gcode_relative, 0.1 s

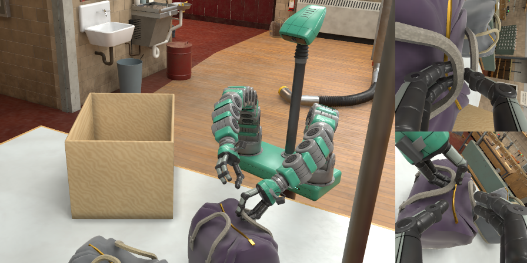R 842 297 344, 62 66 -42, 74 -30 61, 36, tips 0 -27 146, 12 26 147, -12 26 147. L 902 387 289, 82 -31 -48, 39 -31 87, 2, tips 0 8 144, 12 -13 146, -12 -9 145. Camera 1961 1133 1152, -68 -61 -41, -68 74 3

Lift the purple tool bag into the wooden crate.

T1 G91 G1 X-0.1 Y0.4 Z0.0 A0.0 B0.0 C0.0 S36.8
T2 G91 G1 X-5.4 Y-3.6 Z2.3 A0.0 B0.1 C0.5 S0.0
